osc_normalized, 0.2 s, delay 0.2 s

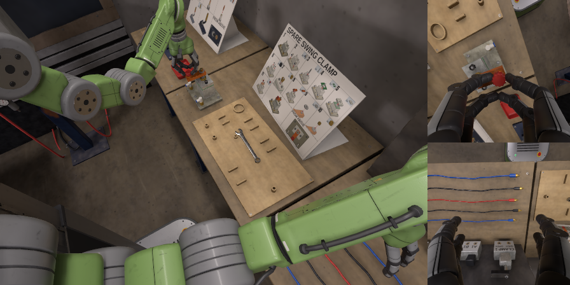R 561 -319 270, 0 0 -100, 0 100 0, 126, tips 18 -74 147, 18 74 147, -18 74 147, -18 -74 147. L 497 487 151, 0 0 -100, -89 45 0, 18, tips 19 17 146, 18 -17 146, -18 -6 142, -18 6 142. Base. Camera 299 -316 817, 15 53 -83, 88 -46 -14

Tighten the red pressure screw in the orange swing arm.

[0.000, 0.000, 0.000, 0.000, 0.000, 0.000, -1.00, 0.000, 0.000, 0.000, 0.000, 0.000, 0.000, 0.000, 0.000, 0.000, 0.000, 0.000, 0.000, 0.012, -0.044, 0.002, 0.001, 0.006, -0.719, 0.94, 0.001, 0.020, 0.013, 0.000, -0.031, 0.013, 0.000, -0.026, 0.014, 0.000, 0.033, 0.014, 0.000, 0.000, 0.000]
